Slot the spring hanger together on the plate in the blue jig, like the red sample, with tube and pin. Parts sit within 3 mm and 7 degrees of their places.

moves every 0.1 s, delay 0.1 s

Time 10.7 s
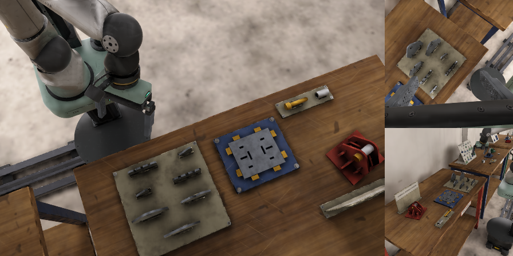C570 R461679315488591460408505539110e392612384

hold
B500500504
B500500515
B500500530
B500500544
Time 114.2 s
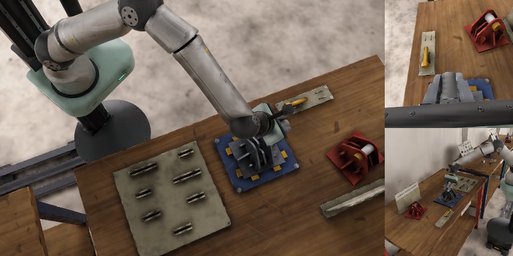C570 R570730333566571527538500408025e473647371

R472499475
R479508481
R488513488
R494514495
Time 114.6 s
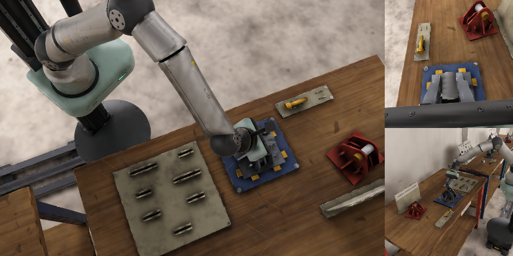C570 R559730323565571527538500408025e468643366

R498509499
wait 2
R500500500
R501501500
R501503500
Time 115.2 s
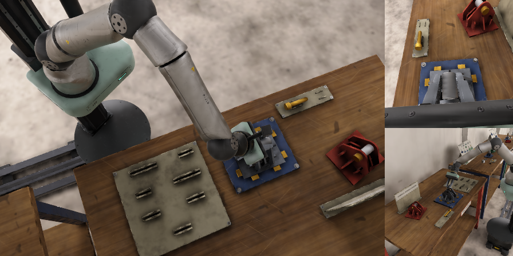C570 R558734322565571527538500408025e469644364

R501504500
R500504500
R500505500
R500505500
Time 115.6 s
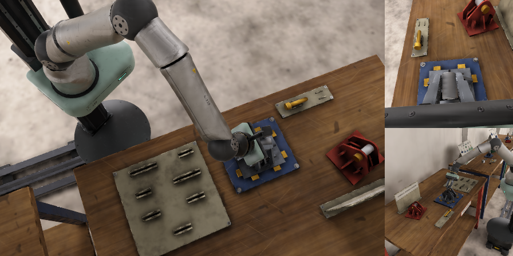C570 R558735322565571527538500408025e470645364

R500505500e503503502
R500504500
R500505501
R500505500
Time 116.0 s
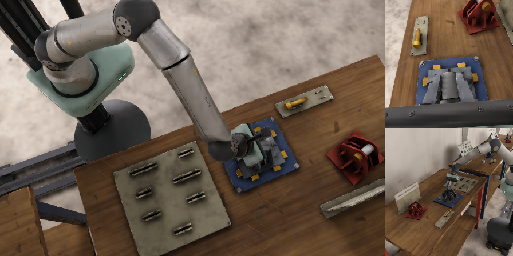C570 R558738322565571527538500408025e471647364

R500505500
R500505500
R499505500
R500504500
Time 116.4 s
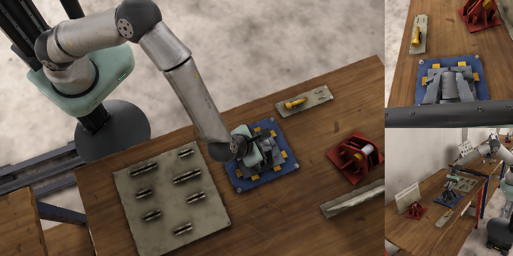C570 R558740322565571527538500408025e472648364

R500504500
R500504500
R500505500
R500505500
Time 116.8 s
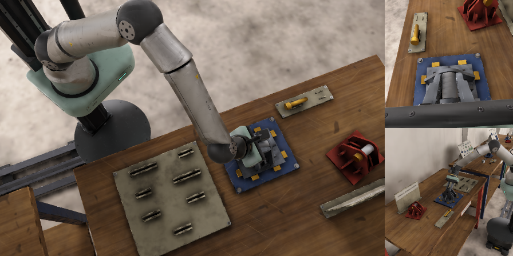C570 R558742322565571527538500408025e472649363

R500505500
R500504500
R500503500
hold
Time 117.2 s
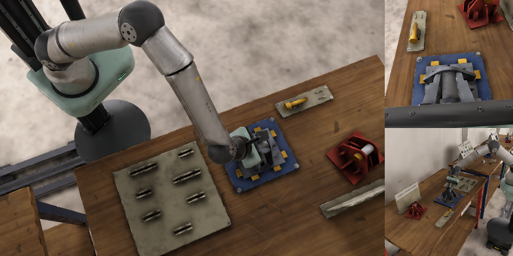C570 R558744322565571527538500408025e473650363

hold
R500500500500500500510
R500500500500500500509
hold
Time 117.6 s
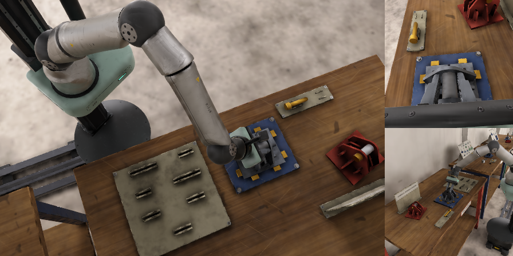C570 R558744322565571527538500408035e473650362

hold
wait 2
R496493498500500500510
R491486496
R491483496
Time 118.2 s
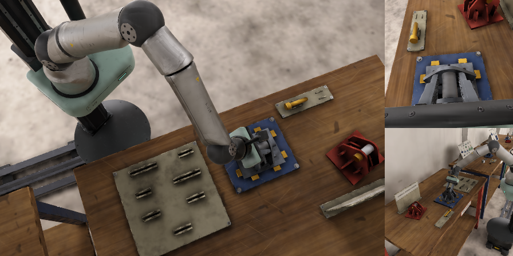C570 R558743322565571527538500408038e472649363

R494483498
R499484502
R504486507
R512492517
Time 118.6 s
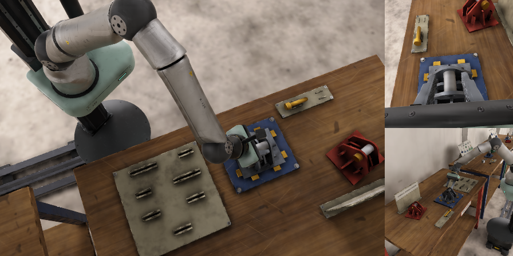C570 R555736321565571527538500408044e469644364

R519499528500500499500
R524507535
R526513539e511508519
R528516540500500499500e513511519
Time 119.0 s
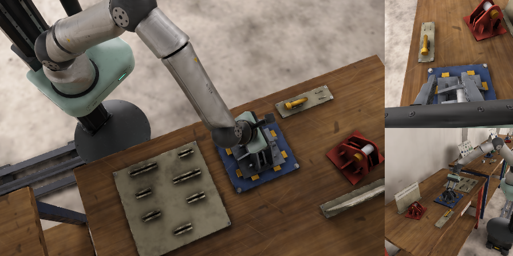C570 R563735332566570527538500408044e470644369

R527517540e513512517
R527517539501500499500
R526518539
R522519532500500499500
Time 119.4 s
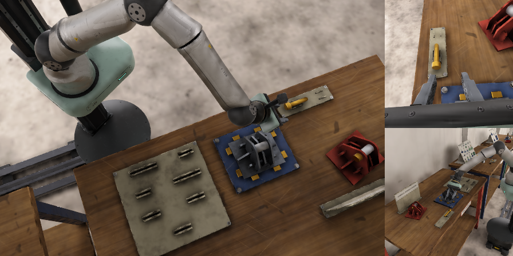C570 R575742351567569528538500408044e476649377

R517519526
R510518515500500499500
R505514508
R502508502
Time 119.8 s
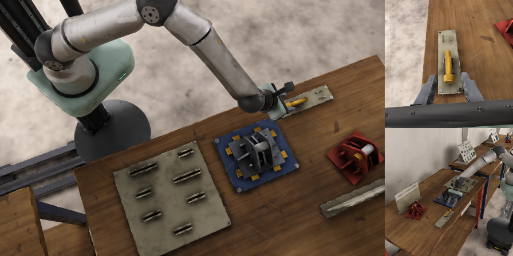C570 R582751362567569528539500408044e480656381

hold
hold
hold
R501505500
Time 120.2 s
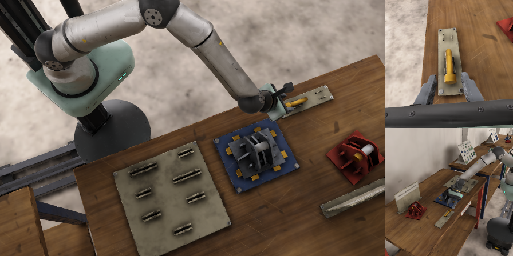C570 R583753363567568528539500408044e481657381

R502510500500500500492
R503515500
R503516501
R502515500
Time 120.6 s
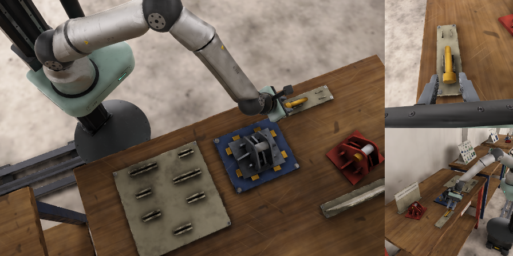C570 R584758363567568528539500408036e483660380

R502510500
R501505500
hold
hold
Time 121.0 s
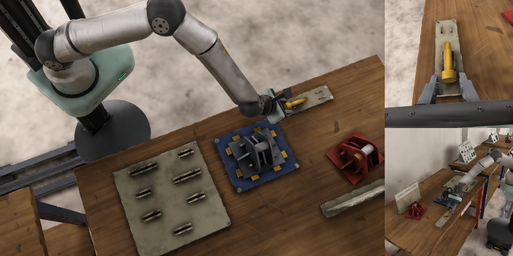C570 R584762363567568528539500408036e485663380

R500500499500500500464
hold
R500500500
hold
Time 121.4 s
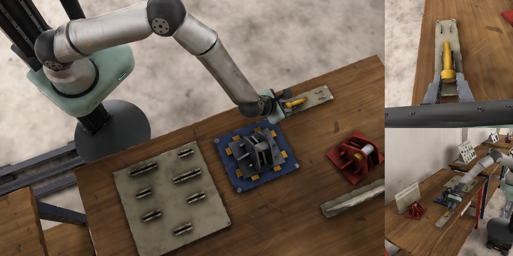C570 R584762363567568528539500408025e485663380

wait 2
R500492500
R500482500
R499470499
R496462497
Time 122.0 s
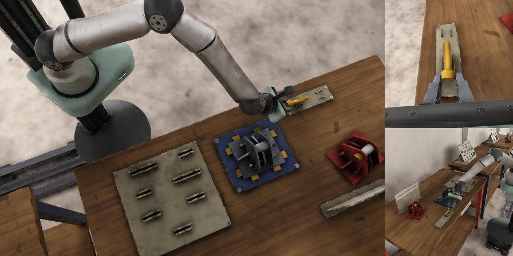C570 R584757363567569528539500408025e483661380

R490458491
R483460484e482474500
R475469475e482476496
R468479471
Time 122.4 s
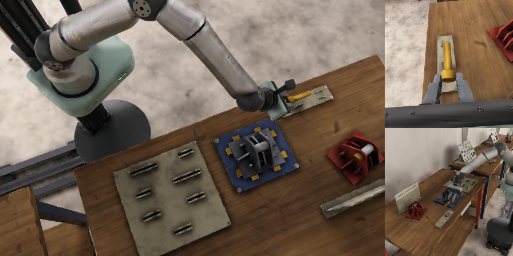C570 R579739357567568528539500408025e476650381

R465486467
R464490466
R464493466
R464493466
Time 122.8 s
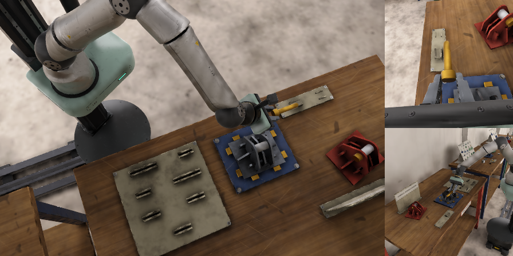C570 R563733342567568528538500408025e468641375

R464493466
R464493466
R464493466e489494486
R464494466e490496487
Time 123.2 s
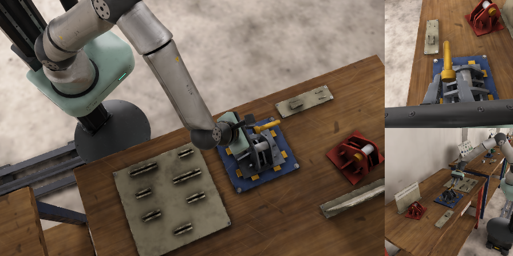C570 R547730327567568528539500408025e462636368

R467500469
R472506473
R479514480
R484522486
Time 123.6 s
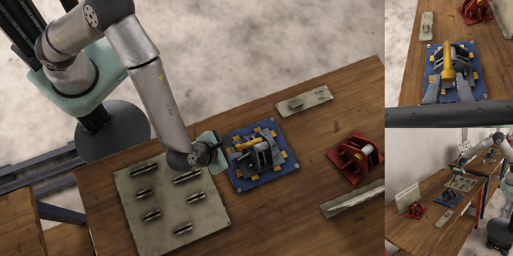C570 R533731314567568528539500408025e459636361

R490527491
R495527494
R498523497
R499516499
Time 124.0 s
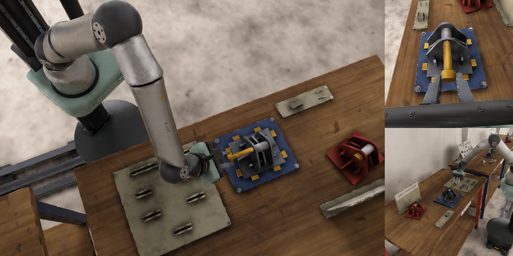C570 R529743310567568528539500408025e462641355

R499508501
hold
hold
hold
R501499500
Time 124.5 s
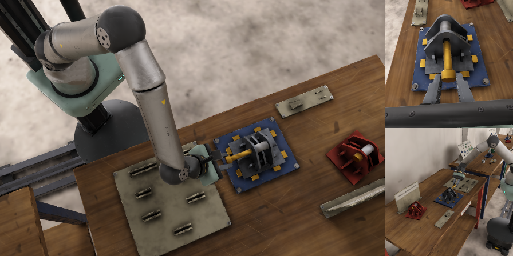C570 R529746310567568528539500408025e464643353

R502499501
R503499502
R504499502
R505500502
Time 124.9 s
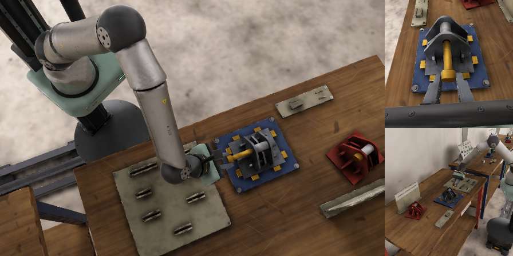C570 R530746311567569528539500408025e464643354

R505500502
R505499502
R505499502
R505500502
